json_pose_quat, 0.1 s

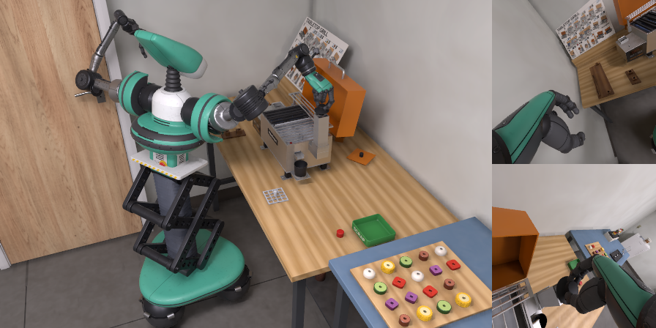R 310 -548 380, 0 0 -100, -4 -100 0, 18, tips 15 30 124, 24 61 125, 6 65 125, -10 42 56, -22 42 51. L 305 367 402, 0 0 -100, -94 34 0, 35, tips 15 -22 124, 24 -72 126, 6 -72 125, -10 -41 66, -22 -39 60. Base. Camera -1174 -1253 1265, 66 48 -58, 57 -82 -4
{"right": {"position": [0.310, -0.548, 0.380], "rotation": [0.001, -1.000, 0.022, -0.001], "gripper": 0.018, "thumb": [0.015, 0.030, 0.124], "index": [0.024, 0.061, 0.125], "middle": [0.006, 0.065, 0.125], "ring": [-0.010, 0.042, 0.056], "little": [-0.022, 0.042, 0.051]}, "left": {"position": [0.305, 0.367, 0.402], "rotation": [0.001, 0.576, -0.818, 0.000], "gripper": 0.035, "thumb": [0.015, -0.022, 0.124], "index": [0.024, -0.072, 0.126], "middle": [0.006, -0.072, 0.125], "ring": [-0.010, -0.041, 0.066], "little": [-0.022, -0.039, 0.060]}, "base": [0.000, 0.000, 0.000]}

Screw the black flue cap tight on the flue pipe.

{"right": {"position": [0.311, -0.548, 0.380], "rotation": [0.000, -0.985, 0.174, -0.001], "gripper": 0.004, "thumb": [0.018, 0.053, 0.116], "index": [0.022, 0.050, 0.122], "middle": [0.006, 0.053, 0.120], "little": [-0.021, 0.041, 0.052]}, "left": {"rotation": [0.002, 0.576, -0.818, 0.001], "thumb": [0.015, -0.021, 0.124], "little": [-0.021, -0.039, 0.060]}}
